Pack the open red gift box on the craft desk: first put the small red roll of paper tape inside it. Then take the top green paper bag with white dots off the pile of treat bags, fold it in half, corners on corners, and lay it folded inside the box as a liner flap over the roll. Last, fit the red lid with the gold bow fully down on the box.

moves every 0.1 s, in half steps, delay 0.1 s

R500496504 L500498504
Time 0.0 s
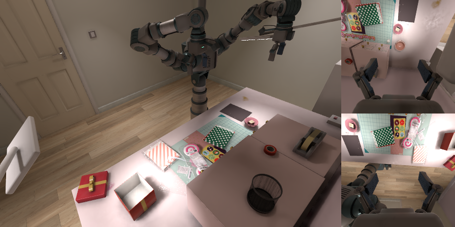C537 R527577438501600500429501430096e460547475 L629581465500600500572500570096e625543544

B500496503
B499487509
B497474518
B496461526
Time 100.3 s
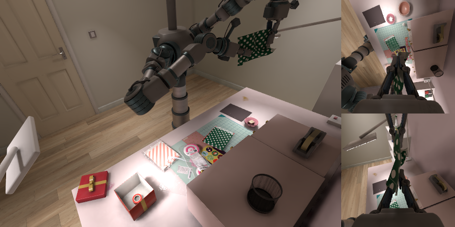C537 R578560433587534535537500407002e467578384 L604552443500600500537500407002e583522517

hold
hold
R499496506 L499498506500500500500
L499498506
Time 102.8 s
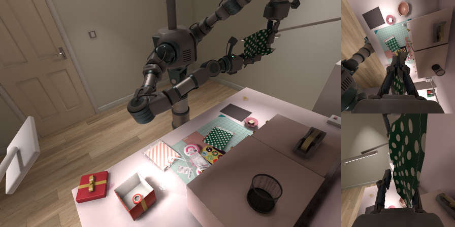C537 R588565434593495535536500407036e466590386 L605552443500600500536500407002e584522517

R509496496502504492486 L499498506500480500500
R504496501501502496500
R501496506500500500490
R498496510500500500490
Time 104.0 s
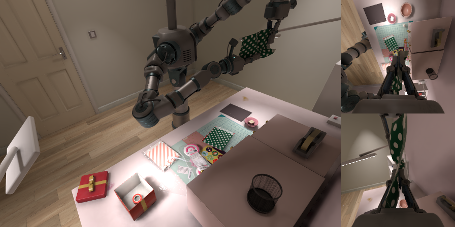C537 R590565435594491534534501406002e470597387 L605552443500600500547500412002e583522517

hold
hold
hold
R497498505498500501500 L499498506498504500500
R494500507497500503500 L499498506498506500500
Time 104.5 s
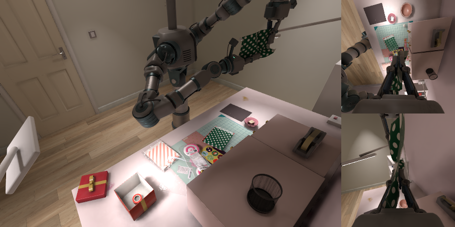C537 R590565435594491534534501406002e470597387 L605552443500600500547500412002e583522517

R492502508497498505500 L499498506500508500500
R490502508496498507500 L499498506500508500500
R490502506496500509500 L499496506500510500500
R490502506496500509500 L501496506500510500500
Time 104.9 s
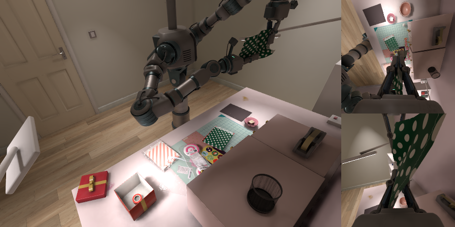C537 R589566435594495534535500406002e468593387 L605552443500600500542500409002e584522517

R490504508498498508500 L501496506500508498500
R492504508499498506500 L501494506500506498500
hold
hold
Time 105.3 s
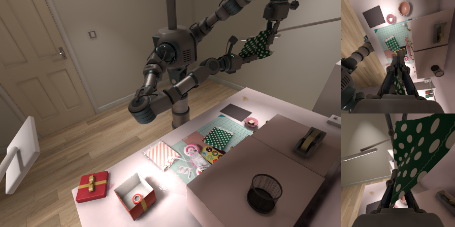C537 R587567436594501535535500406002e467590386 L604552443500600500536500407002e583522517

R495500503500500502500
L504494509
hold
hold
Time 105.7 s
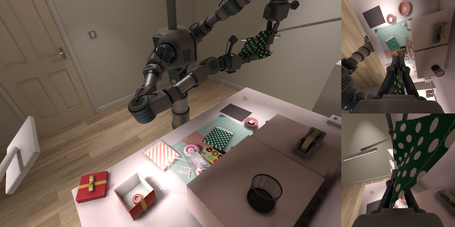C537 R587566436594501535535500406002e467590386 L604552443500600500535500406002e583522517

hold
R494500509 L502494507498512500500
R492500517498500500500 L502494507498528500500
R491500522 L504494509500538498500
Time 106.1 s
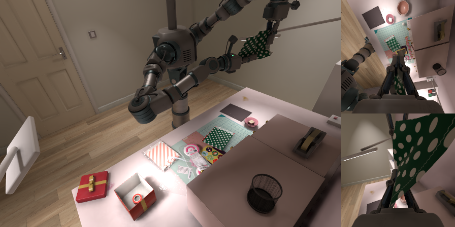C537 R587566437594501535535500406002e468590386 L604552443500600500529500404002e584522517

R492500525498498501500 L504494509500542498500
R493500527 L502494507498548500500
R495498530498498500500 L502494507498554500500
R498498533496498499500 L502494507499560498500
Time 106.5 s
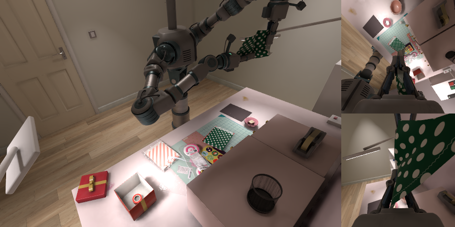C537 R587566441593502536536499407002e470592386 L604552443499600500496500400002e585523517

R502498535496498501500 L502494507500562498500
R506498536 L503494505500564498500
R508498535498498501500 L503494505498566500500
R513498532e535506500 L503496505498564500500
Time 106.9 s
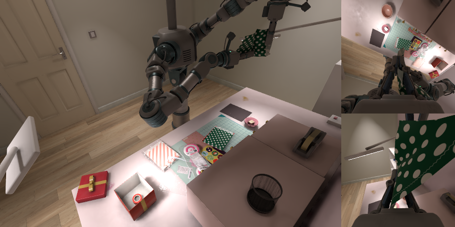C537 R588566447593503536536497407002e477596387 L604552443500600501452500412002e585524517

R515498530498496501500e533502500 L501496506498562500500
R516498527497496503500 L499494504499562498500
R517496523 L499494504499558498500
R516496520498498501500 L497498503500552500500
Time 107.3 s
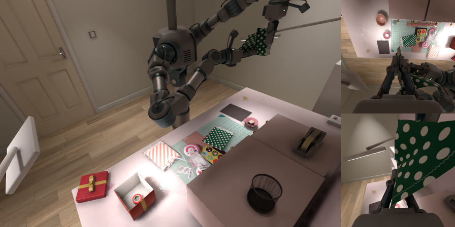C537 R592566452593505537537496407002e485598387 L605552443500600500418500443002e586525517

R517498516498498501500 L497498503500548500500
R518496512 L497498503500542500500
R514496510 L499498506500532500500
R507496506 L499498506500518502500
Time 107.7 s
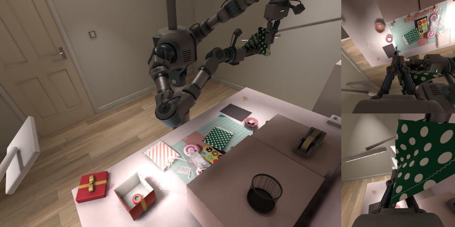C537 R596566454592507538538496408002e492599388 L605552443501600500404501473002e586525516

hold
hold
R503496503500500502500 L497498505498512500500
R509498504 L497498505498526500500
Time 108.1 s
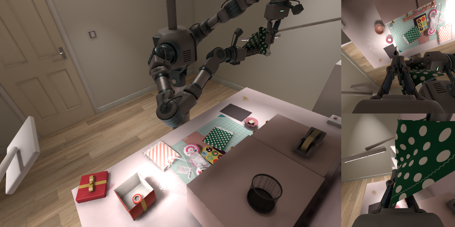C537 R597566454592507538538496408002e493599388 L605552443500600500402500479002e586526516

R513498505 L499498506500536500500
R516496504 L499500506500540500500
R514496501500500502500 L497498505500536500500
R510496500500500502511 L499498506500530500500
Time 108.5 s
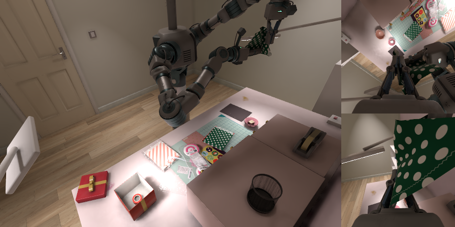C537 R600566454592508538539496408002e496599389 L605552443500600500400500505002e586526516

L499498506500518500500
hold
R499496504
hold
